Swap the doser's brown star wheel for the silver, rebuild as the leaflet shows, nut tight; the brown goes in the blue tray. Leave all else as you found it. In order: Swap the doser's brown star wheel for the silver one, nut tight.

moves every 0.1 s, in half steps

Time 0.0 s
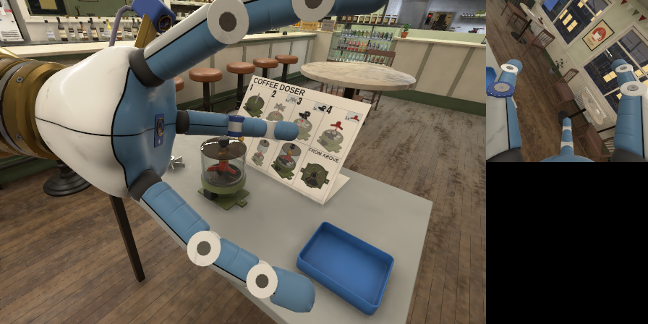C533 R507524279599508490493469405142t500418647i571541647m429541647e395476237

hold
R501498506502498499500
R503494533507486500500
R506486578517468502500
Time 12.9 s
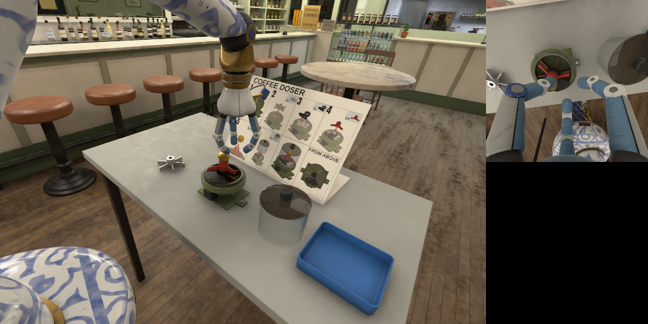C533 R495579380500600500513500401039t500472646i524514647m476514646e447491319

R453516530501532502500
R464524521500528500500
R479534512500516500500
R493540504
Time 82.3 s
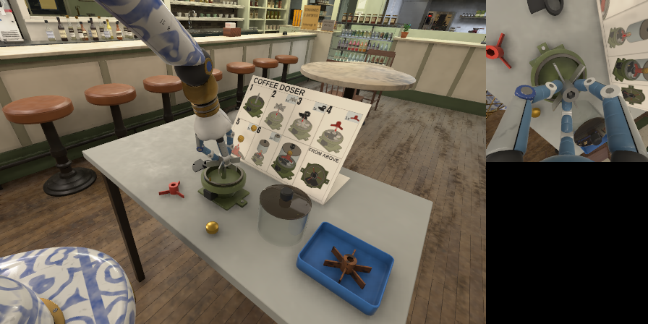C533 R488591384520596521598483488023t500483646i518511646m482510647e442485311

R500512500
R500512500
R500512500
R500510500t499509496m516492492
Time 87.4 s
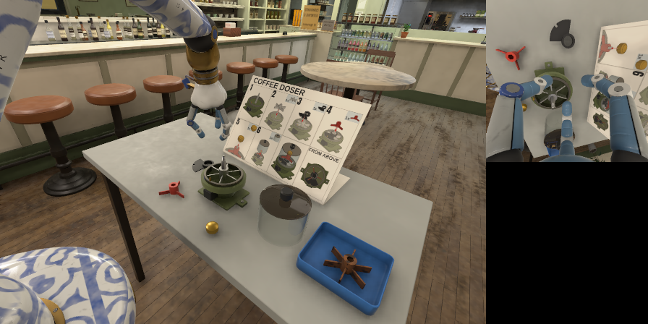C533 R481579402506598516595489530052t500466647i530517647m470517647e447490319

R480520561490464503500
R481528558490464503500
R482536552491462501500
R482546545491462501500
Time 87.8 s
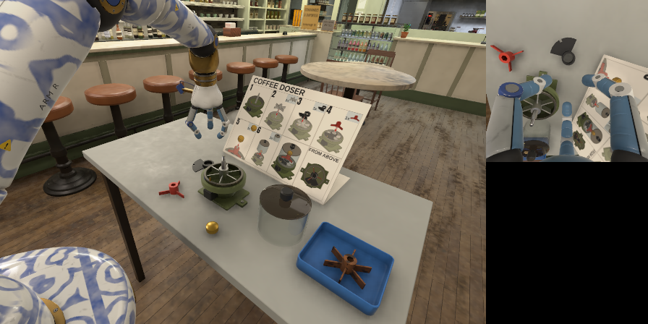C533 R476586414501600510583494556054t500465647i531518647m469518647e451502331

R486552539491464501500
R491558528490464499500
R493560520490464499500
R494554513492468498500
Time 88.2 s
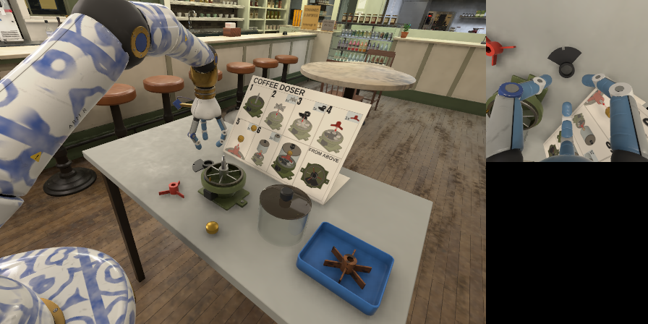C533 R474598419499600502565499576055t500465647i531518647m469518647e453514341

R497546506494474497500
R499528503497484499500
hold
R502500499502500499500
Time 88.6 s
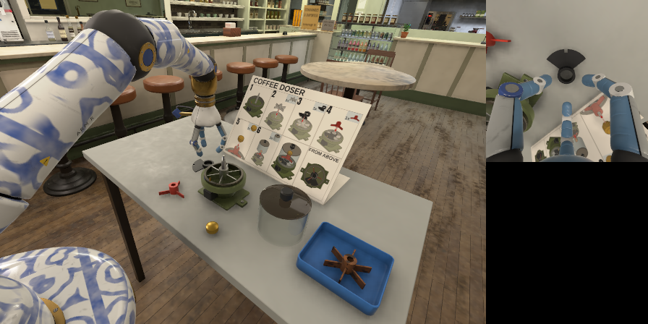C533 R474603420500600500557500582055t500465647i531518647m469518647e454519344

hold
hold
R501516497t500501500i499500500m501500500
R502534496t500502500i498499500m502499500
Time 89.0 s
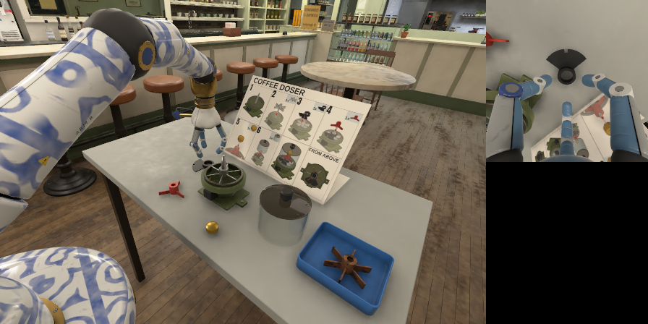C533 R474606419500600500557500582054t500465647i530518647m469518647e454519344

R502546496500498500500t500504499i495497499m505497499
R501548497t500501500i499499500m501499500
R500544500
R500536500
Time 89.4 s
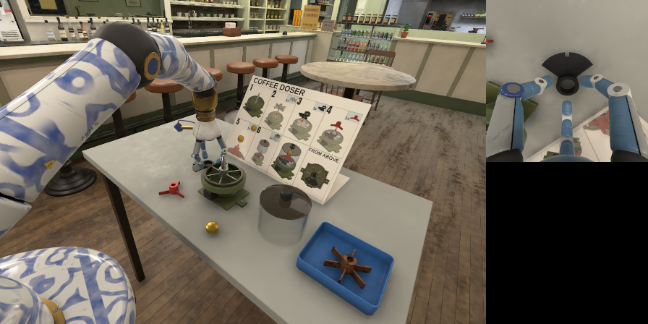C533 R474615419500600500557500582050t500467647i528516647m471516646e455523345

R500520500
hold
hold
Rt500503500i497499500m502499500
Rt500506500i495497500m504498500
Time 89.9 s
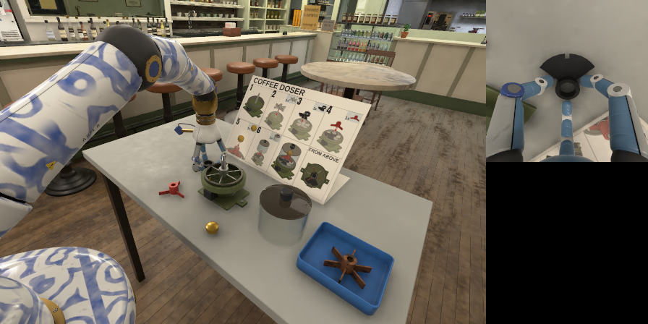C533 R474617419500600500557500582048t500468647i528516647m472516647e455524346

hold
Rt500506500i495497500m504498500
Rt500506500i495497500m504498500
Rt500506500i495497500m504498500
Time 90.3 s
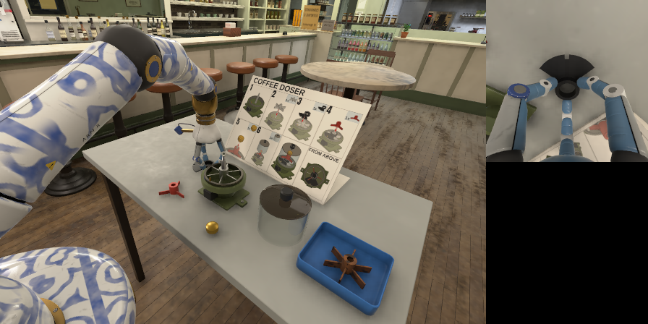C533 R474617419500600500557500582037t500474647i523514647m476514647e455524346

Rt500500499i500500499m504497500
Rt500504498i495496497m504498498
Rt500509496i489493495m509495496
Rt500513495i484491493m513492493
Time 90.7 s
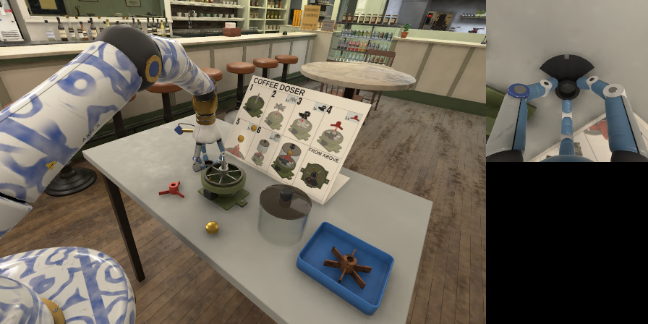C533 R474617419500600500557500582035t500475647i522513646m478513646e455524346

Rm513492494
hold
Rm513493495
Ri486490494
hold
R502496499500498500500
R501476497500494500500
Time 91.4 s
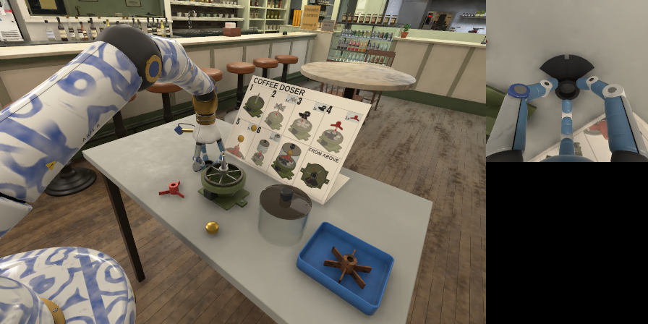C533 R474617419500600500556500583034t500476646i522513646m478513646e455524346

R501452497500488500500
R501430495498476501500
R504416491498466501500
R505410481497462499500
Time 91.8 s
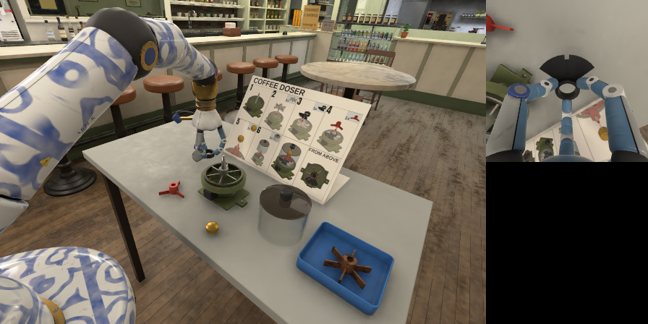C533 R475603418500600500542500591034t500476646i522513647m478513646e455517342

R511412471499462498500
R517420458498462501500
R521428446498462501500
R527440435498462501500
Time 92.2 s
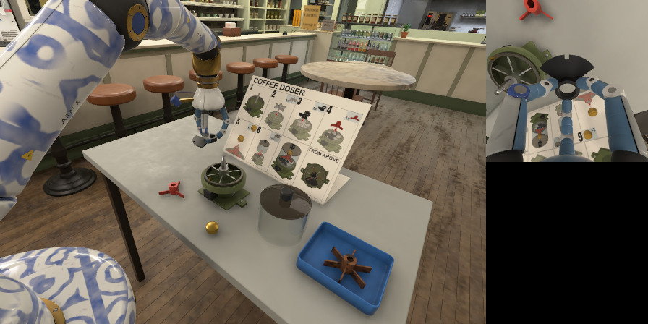C533 R478586410500600500514500599034t500476646i522513647m478513646e456506333

R530454424498460501500
R533470418498460501500
R534484415498462501500
R532502421497464499500e515472443
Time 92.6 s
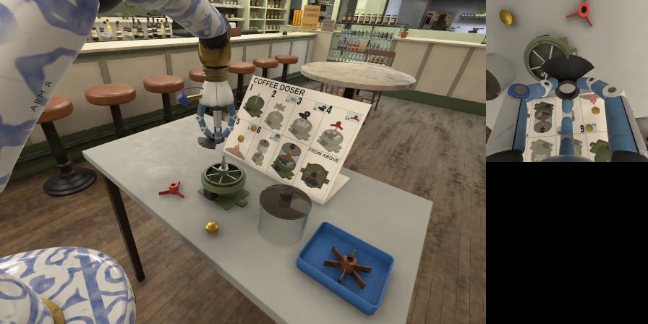C533 R485579393500600501485499599034t500476646i522513647m478513646e458495318

R529518434497468499500e516482456
R516538460498480501500
R507552484498490501500
R501558497
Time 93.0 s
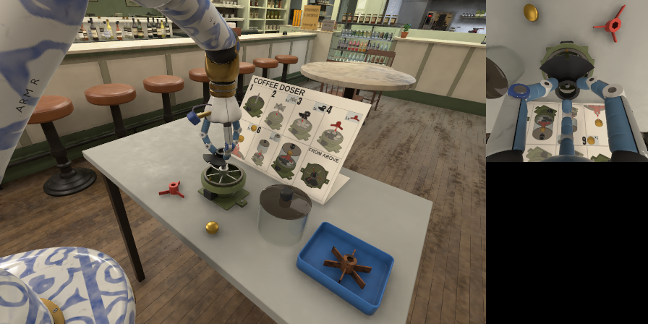C533 R489586384500600500469500595034t500476646i522513647m478513646e462494313

R500552500
R500532500
hold
hold
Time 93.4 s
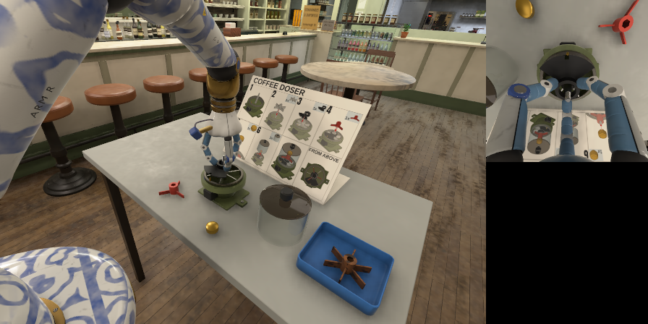C533 R489593384500600500468500595034t500476646i522513647m478513646e463496315

hold
R500500500
R497504499500502500500
R497508499
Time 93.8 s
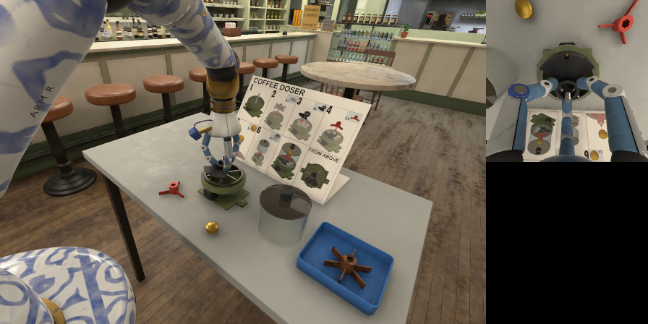C533 R489594384500600500469500595034t500476646i522513647m478513646e463496315

R500510500
R502510499m513494494
R500510500
R500510500
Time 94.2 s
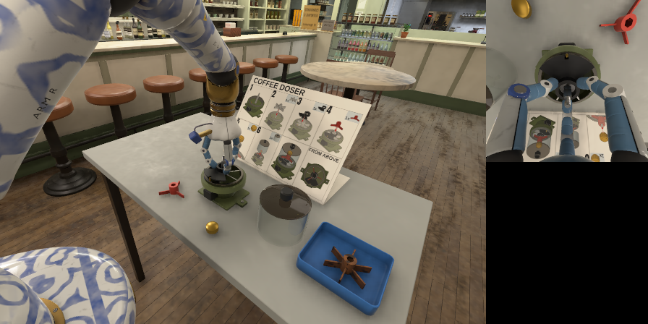C533 R489596384500600500469500595034t500476646i522513647m478513646e464497316

R500512500
R500512500
R500510500
R500510500
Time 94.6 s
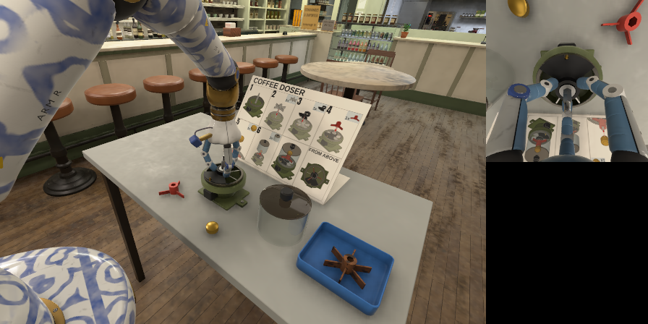C533 R489599384500600500469500595034t500476646i522513647m478513646e464497316

R500512500
R500500500
hold
hold
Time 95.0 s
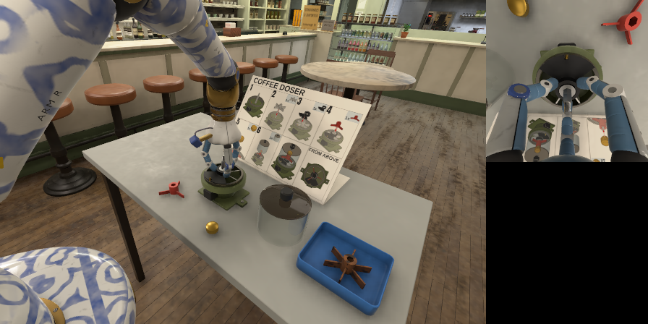C533 R489599384500600500469500595034t500476646i522513647m478513646e464497316

hold
R500500500
hold
Rt500510497i488491495m511494496
Rt500504499i495496498m504498499
Rt500499500i501500500m499500500
Ri501501500m499501500
Rt500498500i501501500m499501500
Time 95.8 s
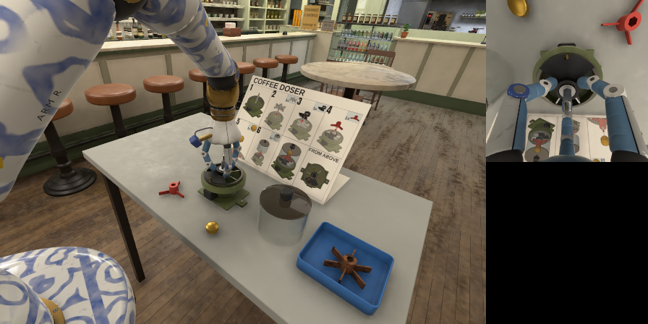C533 R489599384500600500469500595038t500474647i524514647m477514646e464497316

Rt500498500i502501500m499501500
Rt500495500i504502500m496502500
Rt500495500i504503500m495503500
Rt500496500i503502500m496502500
hold
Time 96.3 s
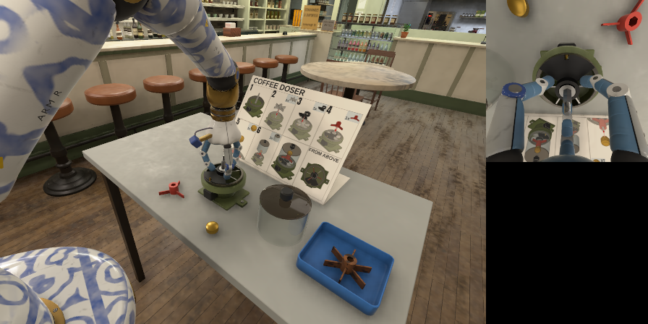C533 R489599384500600500469500595048t500468647i528516647m472516646e464497316

Rt500499500
hold
R499496498
R499482498
R500462500
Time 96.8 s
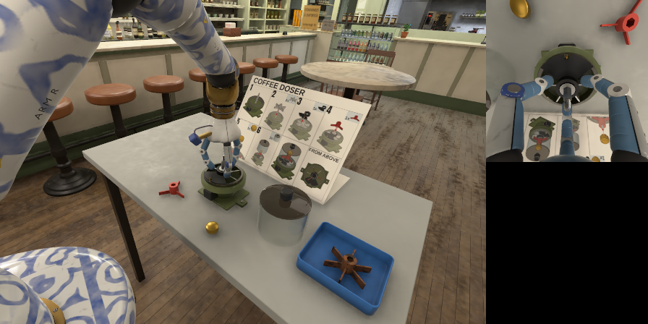C533 R489596384500600500469500595049t500467647i528517647m472517646e464497316

R500448500
R499440498t500501500i499499500
R493442500m501499501
R484450500t500502500i498499500
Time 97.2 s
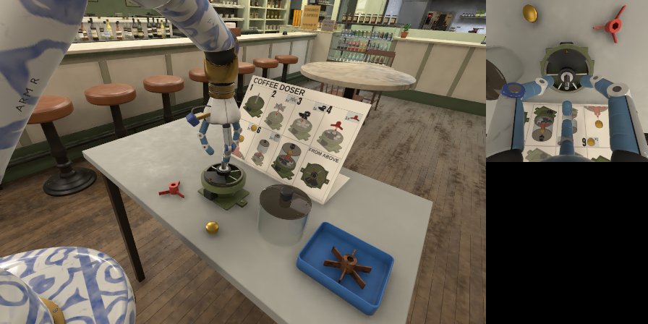C533 R488584384500600500469500595048t500468647i528516647m472516647e461493313

R459466501t500503499i497498499m502499499
R431482501t500507498i492496497m507496497
R412498501501498502500t500501500i498499500m502499500
R403510501t500503499i496497499m505497499
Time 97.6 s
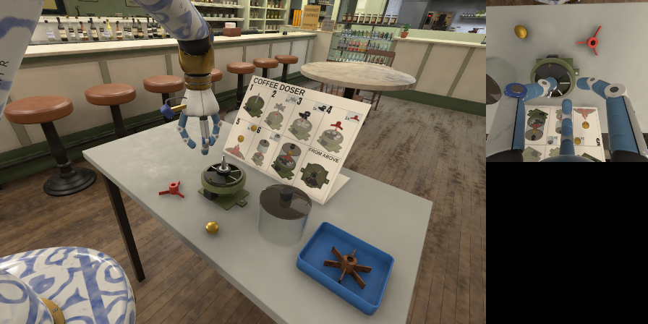C533 R473581384500600501469500595038t500472646i523513646m476514646e454488310

R406524502t500498501i503502501m498501501
R413538502498498501500
R431556501t500498501i503502501
R447570501500498500500
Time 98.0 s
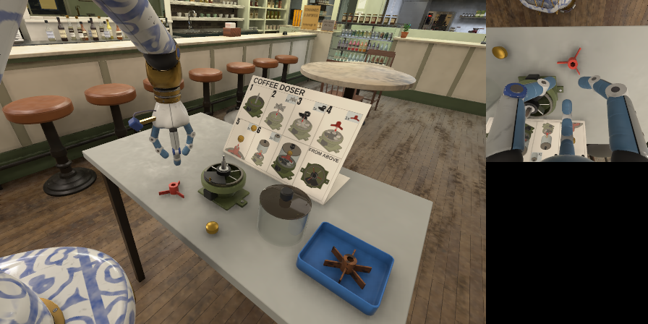C533 R456591384500600500468500595042t500471647i525515646m475515646e449487313

R468570500
R484560500501498502500
R495538499
hold
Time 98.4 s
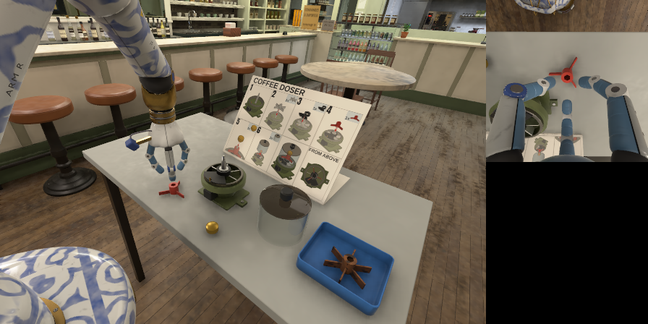C533 R452602384500600500467500594042t500471647i525515646m474515646e450491318

hold
hold
R501516502500498500500
R504534502t500503499i497498499m502499499
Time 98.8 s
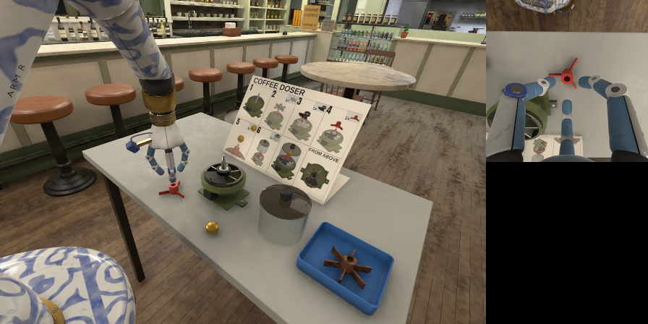C533 R452604384500600500466500594042t500471647i525515646m474515646e450491318

R503546501500496500500t500507498i492495497m507496498
R502548499t500501500i499500500m500500501
R500544500502498499500t500503499i496498499m504498499
R501536502t500497501i503502501m498501501
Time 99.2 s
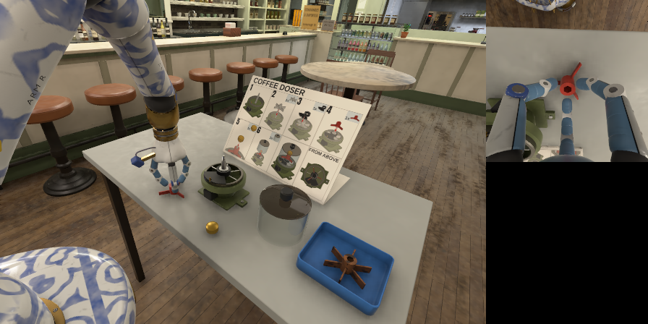C533 R453614384500600500464500593033t500475645i521512645m478513645e452495323

R500520500i503501501
hold
hold
Rt500502500i499499500m501499500
Rt500504500i496498500m503498500
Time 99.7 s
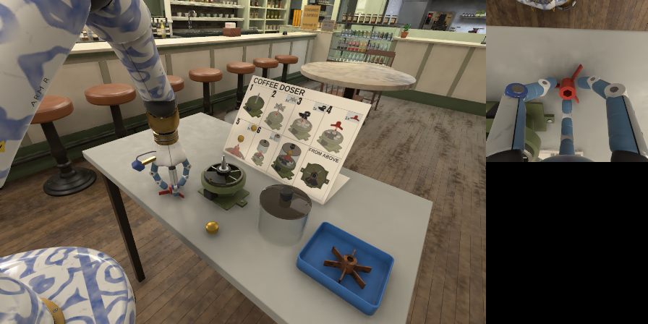C533 R453615384500600500464500593038t500473646i524513646m477514646e453496324

Rt500504500
Rt500504500i496498500m503498500
Rt500504500i496498500m503498500
Rt500504500i496498500m503498500
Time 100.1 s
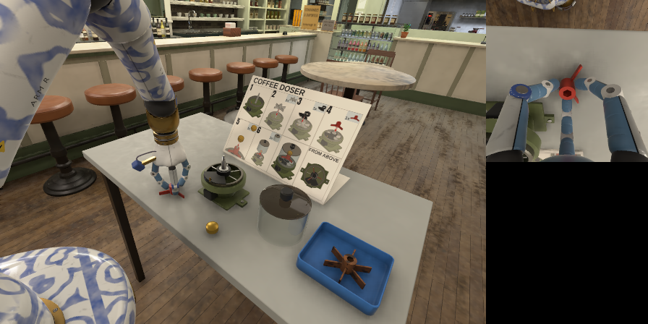C533 R453615384500600500464500593028t500478646i519511646m480511646e453496324

Rt500504500i496498500m503498500
Rt500499500i501500500m503498500
Rt500502499i497498499m502499499
Rt500506497i492495496m507496497
Rt500509497i489494495m508496496
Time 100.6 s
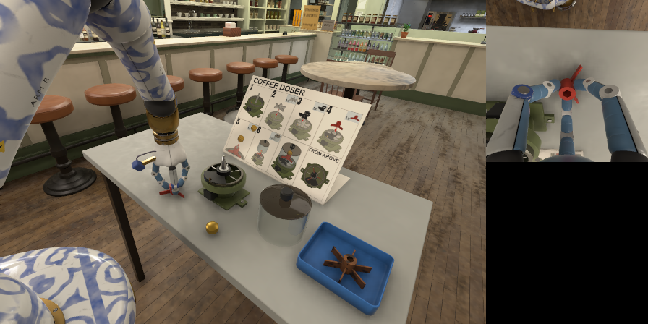C533 R453615384500600500464500593024t500480646i518510646m482510646e453496324

hold
Rm508496496
hold
hold
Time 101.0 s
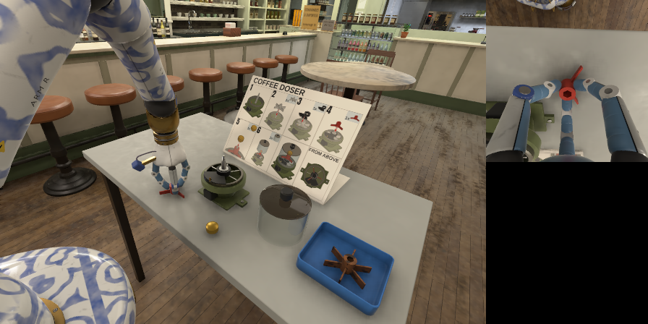C533 R453615384500600500464500593023t500481646i517511646m483510646e453496324

R500476500
R500450500
R504424500500502500500
R513410499t500507497i490493495m509495496
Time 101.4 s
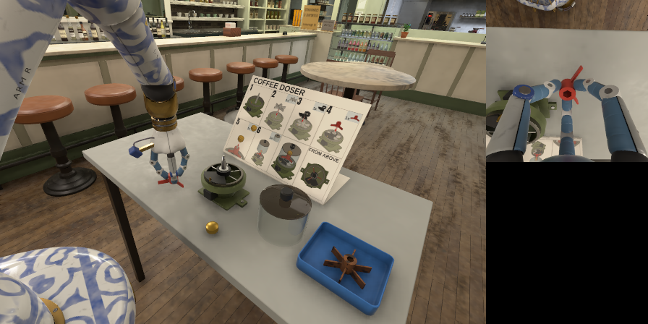C533 R454603384500600501465499594023t500481646i517511646m483510646e451492320

R524404497t500508496i489492494m510494495
R534406499498502501500t500509496i488491494m512494495
R551414500t500510495i487491493m512493494
R567424500
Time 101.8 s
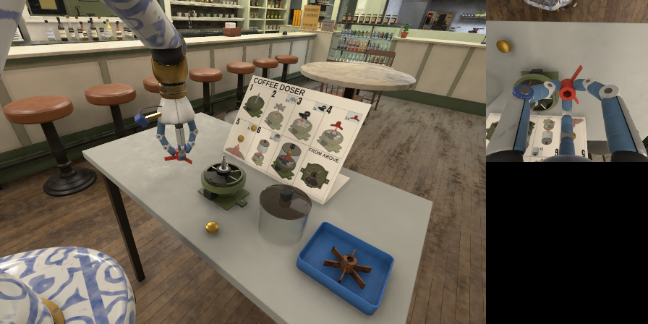C533 R462584384500600501466499594022t500481646i517510646m483510646e449487311

R582442498499502498500
R593460496t500510496
R597480499
R590496498500502500500
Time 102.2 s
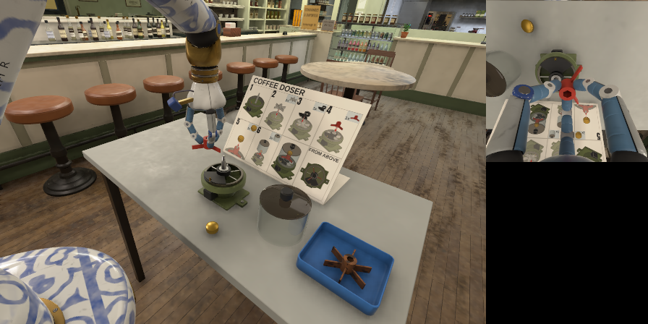C533 R482577384500600500467500594022t500481646i517510646m483510646e455489310

R566516498
R538528498t500508497i489493495m510495496
R516522500t500507497i490494495m508496496
Ri491494496m508496497
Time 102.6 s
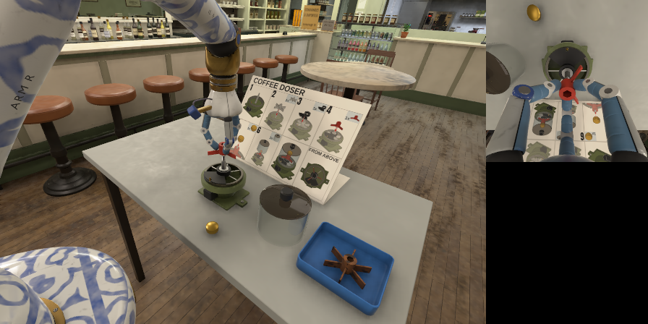C533 R489581384500600501467500595023t500481646i517510646m483510646e460492312

hold
hold
hold
R500504500498500501500
R500508500
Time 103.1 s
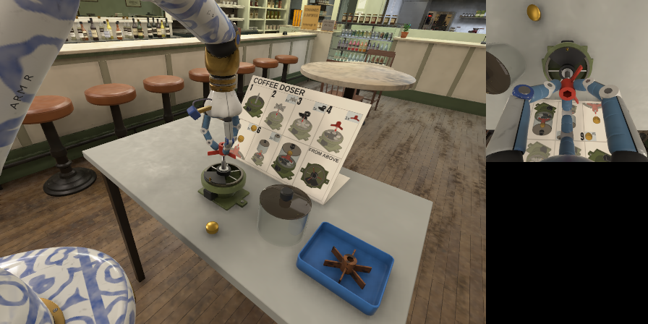C533 R489581384500600500467500595023t500481646i517510646m483510646e460492312

R500510500
R499510498
R499510498
R500510500
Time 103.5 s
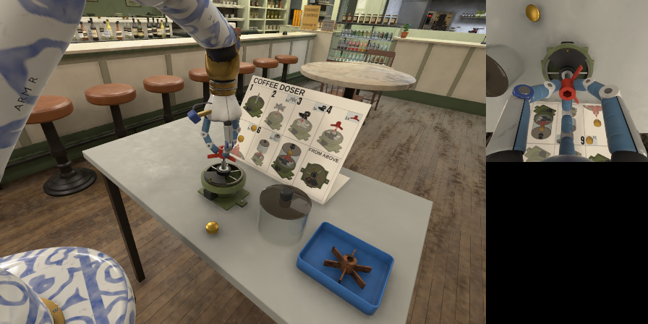C533 R489584384500600500467500595023t500481646i517510646m483510646e460493313

R501510502
R500512500
R500512500
R500512500
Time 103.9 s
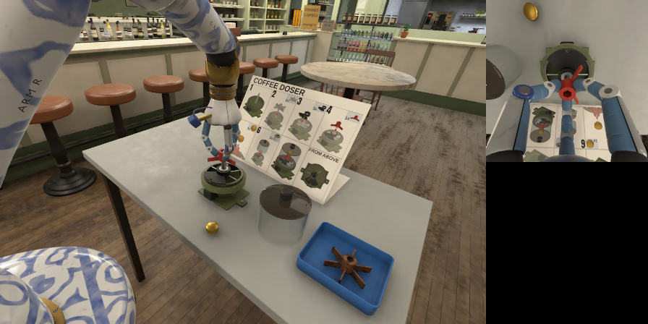C533 R489586384500600500467500595023t500481646i517510646m483510646e461494313

R500510500
R500510500
R500510500
R502512499
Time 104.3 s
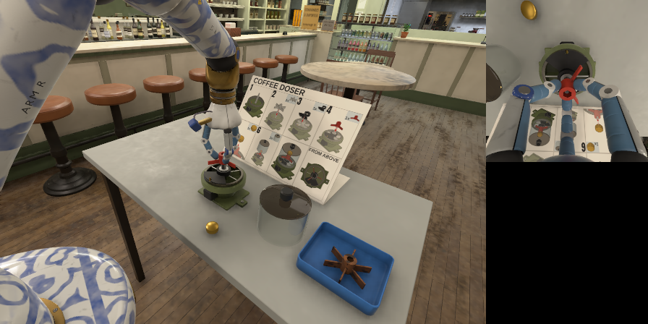C533 R489589384500600500467500595023t500481646i517510646m483510646e462494314

R499512498
R499510498
R500510500
R500512500
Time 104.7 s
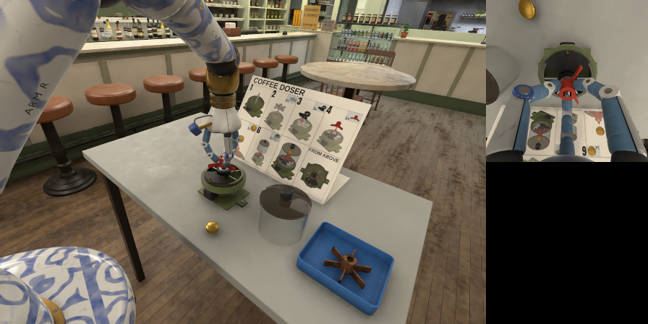C533 R489591384500600500467500595023t500481646i517510646m483510646e462495315

R500512500
R500510500
R500510500
R500510500
